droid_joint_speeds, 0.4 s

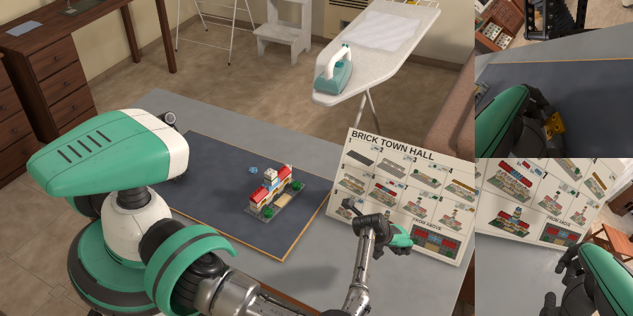R joints 70 71 -68 103 53 -61 51, 564 -354 102, 1 1 -100, 98 -22 1, 19, tips 17 23 106, 17 70 108, 6 43 74, -10 40 66, -21 39 60. L joints 21 64 -15 82 97 -103 -114, 374 427 8, 0 1 -100, 44 90 1, 16, tips 17 -24 107, 17 -68 108, 6 -44 74, -10 -40 66, -22 -39 59. Torso joints 242. Base. Camera -217 -744 1148, 46 61 -64, 75 -65 -8

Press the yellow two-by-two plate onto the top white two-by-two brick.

[0.00, 0.00, 0.00, 0.00, 0.00, 0.00, 0.00, 0.80, 0.000, 0.000, 0.000, 0.000, 0.000, 0.000, 0.000, 0.000, 0.000, 0.000, 0.000, 0.000, 0.000, 0.000, 0.000, -0.02, 0.02, 0.04, 0.06, 0.04, 0.02, 0.11, 0.99, -0.001, -0.013, -0.002, 0.003, 0.018, -0.007, 0.000, -0.001, -0.011, 0.000, 0.000, -0.011, 0.002, 0.000, -0.009, 0.000, 0.000, 0.000, 0.000]
